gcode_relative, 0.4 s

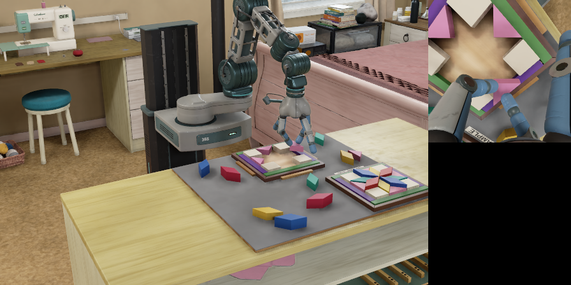R 415 203 76, 0 0 -100, 0 100 0, 14, tips 0 -16 158, 116 0 145, 0 16 158, -111 0 149. Base. Camera 1927 -815 825, -83 40 -38, 44 90 -3

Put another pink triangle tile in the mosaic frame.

G91 G1 X0.0 Y0.3 Z-10.5 A0.0 B0.0 C0.0 S0.0
